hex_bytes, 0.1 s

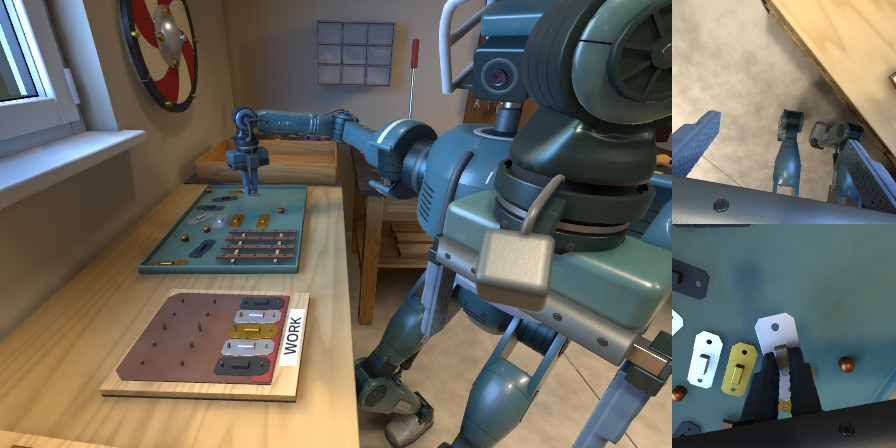R -249 372 940, 0 100 -1, 80 0 59, 11. L 125 205 168, 0 100 0, -58 0 82, 110. Base. Camera 455, 1 46 89, 100 -2 0

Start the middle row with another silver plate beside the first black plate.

71175B7E7804801776FFF800800800800800800000800800800
